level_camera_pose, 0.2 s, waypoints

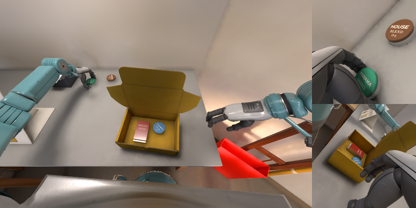R 225 361 158, -10 99 2, -97 -11 24, 51, tips 15 14 124, 21 80 125, 4 80 125. L -416 496 515, 0 100 0, -7 0 -100, 80, tips 15 1 125, 21 -94 126, 4 -94 125. Base. Head 4 55. Camera 513, 0 82 57, 100 0 0
R556590290490599502403489524051t500500500i500500500m500500500 L396624379500600500493500400080t500500500i500500500m500500500 B500500500 E500500

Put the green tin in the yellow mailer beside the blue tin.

L396624379500600500493500400066t501491500i500509500m500511500
